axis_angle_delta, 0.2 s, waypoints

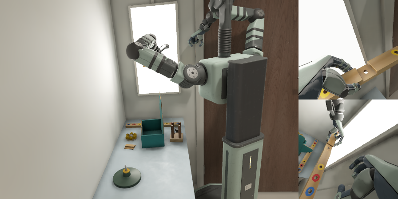R 358 -36 532, 0 0 -100, 85 53 0, 29, tips 13 11 91, 14 68 92, 5 37 62, -8 34 55. L 439 140 422, -22 -35 -91, -86 51 1, 30, tips 12 -17 104, 20 -59 105, 6 -60 105, -9 -36 47. Base. Camera -852 811 720, 87 -35 -34, -40 -91 -8

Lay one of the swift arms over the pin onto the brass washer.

right position: 0.1 -0.2 0.0; rotation: 0.96 0.28 -0.02 0.1; thumb: 0.0 0.0 0.0; index: 0.0 0.0 0.0; middle: 0.0 0.0 0.0; ring: 0.0 0.0 -0.1
left position: 0.1 -0.2 0.0; rotation: -0.93 0.24 0.28 0.1; gripper: 1.5; thumb: 0.4 -3.2 -1.2; index: -0.2 1.8 -0.6; middle: -0.1 1.4 -0.5; ring: 0.0 0.1 0.0
base: -0.4 0.3 1.1
